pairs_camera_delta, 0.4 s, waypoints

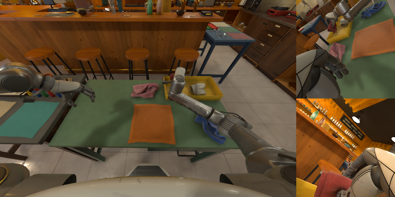R 230 -180 775, 22 4 98, 26 -96 -2, 12, tips 16 34 135, 24 62 136, 6 63 136, -12 60 131. L -341 20 521, 0 64 77, -86 38 -32, 71, tips 12 -8 134, 25 -94 136, 6 -95 135, -12 -95 131. Base. Head 0 50. Camera 1415, 0 -64 -77

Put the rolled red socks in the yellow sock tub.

R: position x=+16 y=-4 z=+49 rotation rx=+0.3 ry=+1.1 rz=+1.0 grip=-12 thumb thumb_x=+2 thumb_y=+20 thumb_z=-7 index index_x=-2 index_y=-11 index_z=-4 middle middle_x=+0 middle_y=-7 middle_z=-3 ring ring_x=+0 ring_y=-2 ring_z=-1 | L: position x=+0 y=+0 z=+0 grip=+1 thumb thumb_x=+0 thumb_y=+0 thumb_z=+0 index index_x=+0 index_y=+0 index_z=+0 middle middle_x=+0 middle_y=+0 middle_z=+0 ring ring_x=+0 ring_y=+0 ring_z=+0 | base forward=+0 left=+0 turn_left=+0.0
